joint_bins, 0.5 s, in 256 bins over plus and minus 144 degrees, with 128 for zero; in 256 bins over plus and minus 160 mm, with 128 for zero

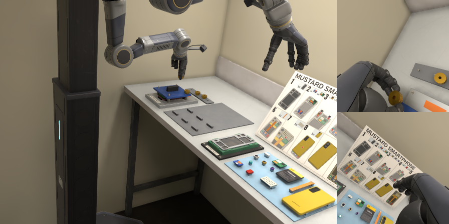R joints -6 102 87 118 -68 -100 -110, 354 -416 381, 0 0 -100, 100 0 0, 96, tips 15 -12 123, 21 106 124, 4 106 125, -13 107 122, -28 104 102. L joints -41 12 43 87 -37 -73 54, 486 263 95, 0 -1 -100, -60 -80 0, 18, tips 15 -30 124, 24 -64 125, 6 -64 125, -10 -41 57, -22 -40 52. Torso joints 752. Base. Camera -490 -1119 679, 51 75 -42, 85 -51 10

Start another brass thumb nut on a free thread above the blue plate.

128 128 128 128 128 128 128 255 128 128 128 128 128 128 128 128 128 128 128 128 128 128 128 133 146 134 108 109 108 170 10 128 128 128 128 128 128 128 128 128 128 126 127 128 127 128 128 128 128 128
